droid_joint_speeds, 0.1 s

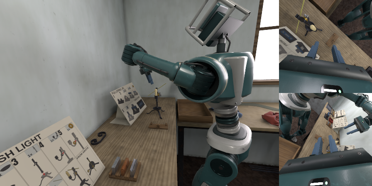R joints 90 69 -90 81 -20 99 29, 407 -289 329, -33 88 -34, 40 46 79, 22. L joints 114 18 -102 79 -50 81 112, 464 0 329, -16 -28 -95, -82 58 -3, 44. Torso joints 475. Base. Camera -128 755 498, 66 -70 -25, -74 -67 -7

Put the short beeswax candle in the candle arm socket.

[0.00, 0.00, 0.00, 0.01, 0.00, 0.00, 0.01, 0.80, 0.02, 0.08, 0.01, 0.05, 0.01, 0.04, -0.02, 0.60, 0.000, 0.000, 0.000, 0.00]
